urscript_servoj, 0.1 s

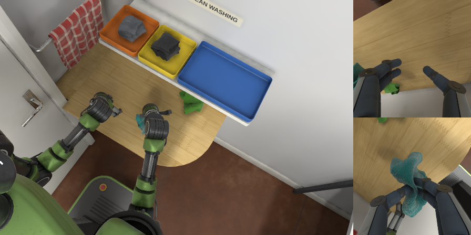R joints -21 1 120 20 -71 158, 507 -10 221, 18 15 -97, -69 -69 -24, 0, tips 0 -7 141, 12 9 145, -12 9 144. L joints -14 -9 118 -38 -81 -96, 493 183 141, 35 -13 -93, 42 91 3, 45, tips 0 32 145, 12 -30 146, -12 -30 147. Torso joints 708. Base. Camera 155 -215 1284, 37 9 -93, 50 -86 11
servoj([-0.3642, 0.0253, 2.0936, 0.3404, -1.2395, 2.7547]) # right
rq_move(255) # right
set_thumb([0.000, -0.007, 0.141]) # right
set_index([0.012, 0.009, 0.145]) # right
set_middle([-0.012, 0.009, 0.144]) # right
servoj([-0.2409, -0.1639, 2.0596, -0.6551, -1.4078, -1.6822]) # left
rq_move(165) # left
set_thumb([0.000, 0.032, 0.145]) # left
set_index([0.012, -0.030, 0.146]) # left
set_middle([-0.012, -0.030, 0.147]) # left
set_torso([0.708])
set_base([0.000, 0.000, 0.0000])

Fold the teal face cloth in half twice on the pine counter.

servoj([-0.3450, 0.0745, 2.0357, 0.3556, -1.2351, 2.7363]) # right
set_thumb([0.000, 0.013, 0.130]) # right
set_index([0.012, -0.009, 0.136]) # right
set_middle([-0.012, -0.009, 0.135]) # right
servoj([-0.2399, -0.1645, 2.0600, -0.6543, -1.4070, -1.6826]) # left
set_index([0.012, -0.030, 0.147]) # left
set_middle([-0.012, -0.030, 0.146]) # left
set_base([-0.013, 0.001, 0.0000])
